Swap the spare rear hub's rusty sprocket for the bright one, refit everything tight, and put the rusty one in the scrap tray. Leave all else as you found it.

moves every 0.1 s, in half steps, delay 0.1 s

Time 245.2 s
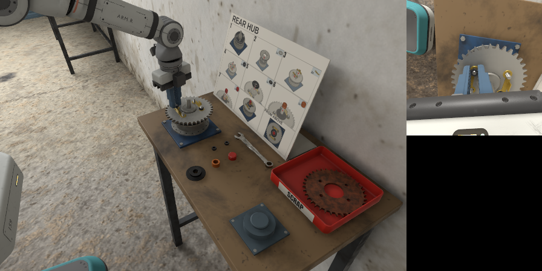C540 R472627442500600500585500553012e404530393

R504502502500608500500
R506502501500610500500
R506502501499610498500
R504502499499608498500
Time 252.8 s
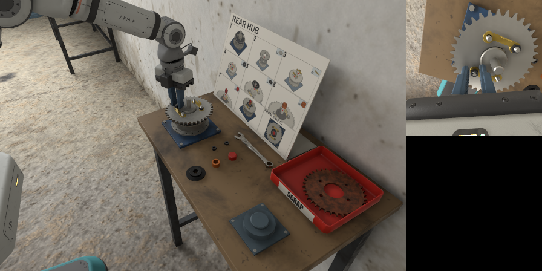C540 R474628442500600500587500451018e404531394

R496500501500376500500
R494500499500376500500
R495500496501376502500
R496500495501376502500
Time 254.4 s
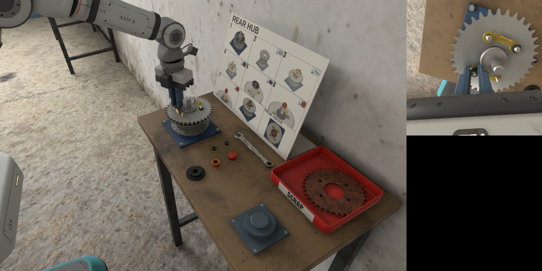C540 R474628442500600500574500433013e405531394

R497498502502436499500
R497500502502386499500
R496500501500376500500
R496500501500376500500
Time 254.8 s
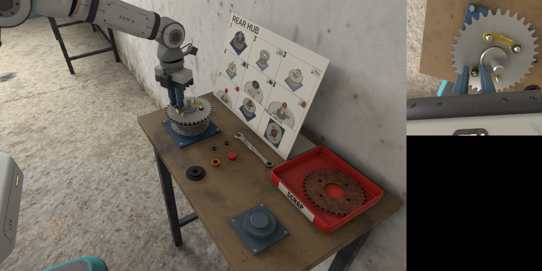C540 R474628442501600500592500461019e404530394

R494498502500376500500
R494498499500374500500
R495500496500374500500
R496500495500376500500
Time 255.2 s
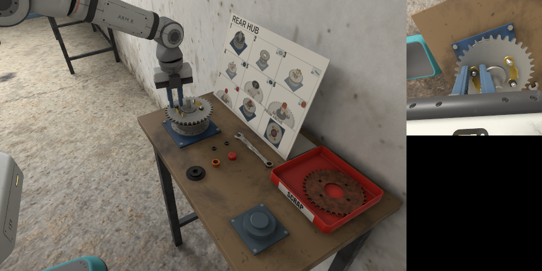C540 R473628442500600500588500548019e404530393

R498500497500394500491
R500498500500476500500
R501500502500564500500
R504500505500614500500
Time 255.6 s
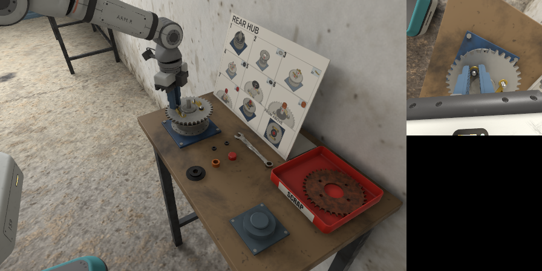C540 R472628442500600500560500580013e404530393

R505500504500624500500
R505500504500626500497
R506500501500626500497
R506498501500626500497
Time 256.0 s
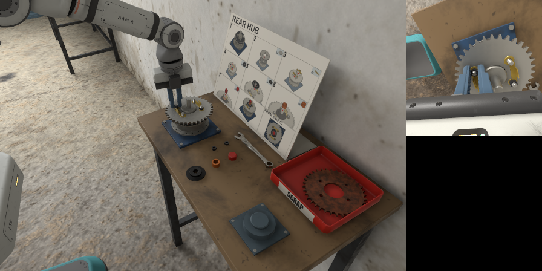C540 R473628442500600500600500505013e404530394

R504498499500624500505
R504498499499624498500
R503498498500608500510
R500498500500526500506
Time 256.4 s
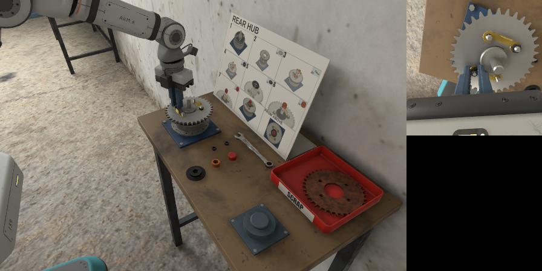C540 R474628442500600500567500425012e405531393

R500498503500434500500
R497500502500386500500
R496500501500376500500
R494500502500376500500
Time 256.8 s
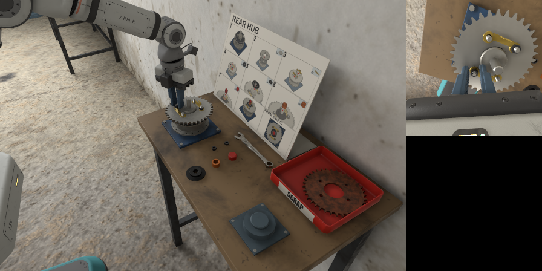C540 R474628442500600500592500461018e404530394

R494500502500376500500
R494500499501376502500
R495498496501376502500
R496500495500376500500
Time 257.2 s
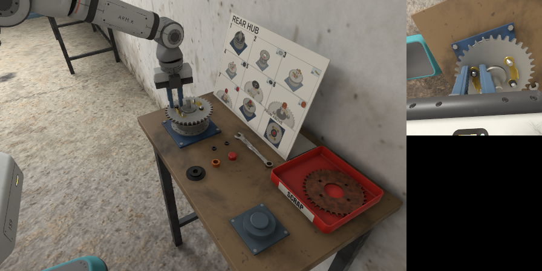C540 R473628442500600500593500537018e404530394

R498500497500392500491
R500500500500474500500
R501498502500564500500
R504500505500614497500
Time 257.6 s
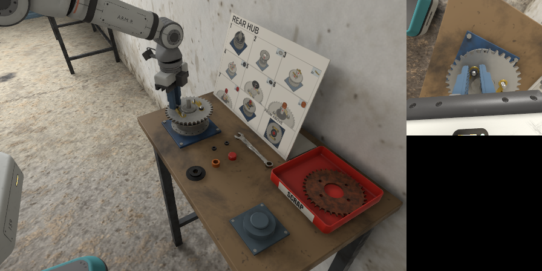C540 R472628441500600500554501584014e404530393

R504500505499624498500
R505498504500626500500
R504498502500626500497
R506498501500626500497
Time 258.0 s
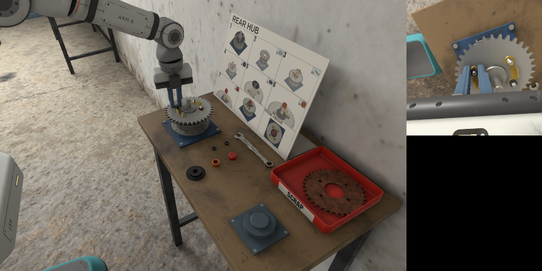C540 R473628442500600500599500516012e404530394

R506498501500624500497
R504498499500624500497
R503498498499608498510
R501498502500526500506
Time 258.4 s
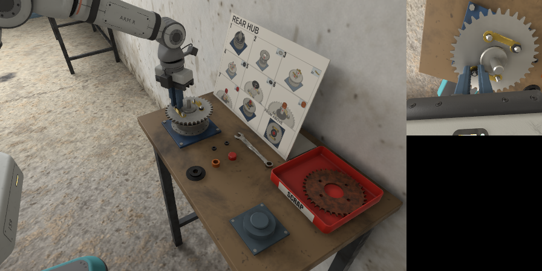C540 R474628442500600500567500426012e405531394

R500498503502434499500
R497500502502386499500
R494500502500376500500
R494500502500376500500
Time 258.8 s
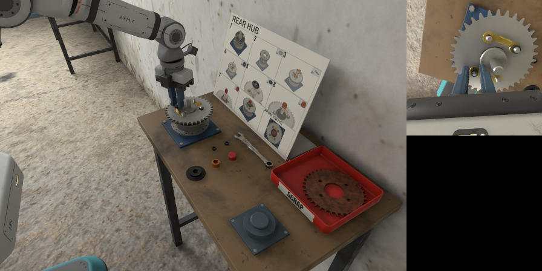C540 R474628442501600500592500461018e404530394

R496500501500376500500
R495500496500376500500
R495500496500376500500
R495498496500376500500
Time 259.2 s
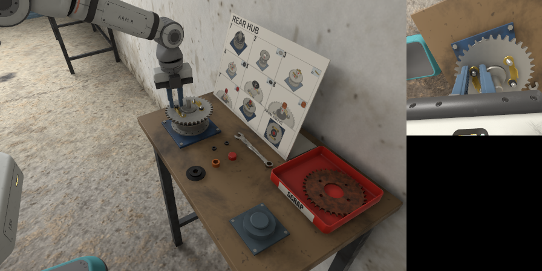C540 R473628442500600500593500537018e404530394

R496498498500392500491
R500498500500474500500
R501500502500564500500
R505500504500614500500
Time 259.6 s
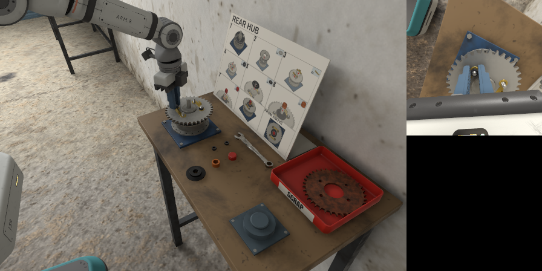C540 R472628442500600500554500584013e403529393

R505500504500626500500
R506500501500626500497
R506500501500624500497
R504500499500624500497
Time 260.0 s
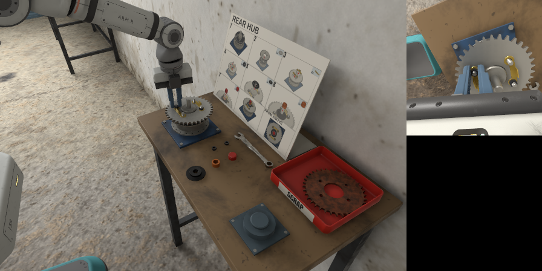C540 R473628442500600500599500515012e404530394

R504500499500624500505
R503500498500624500500
R503500498498616501500
R502500499498576501500
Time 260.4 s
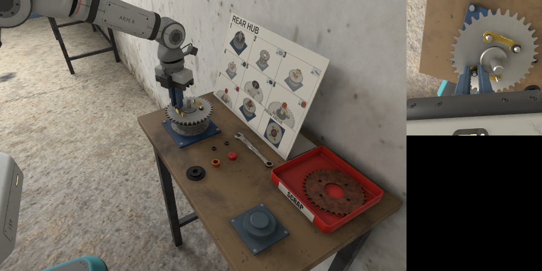C540 R474628442500600500574500433012e405531393

R500500500500530500500
hold
hold
R498500501500450500510
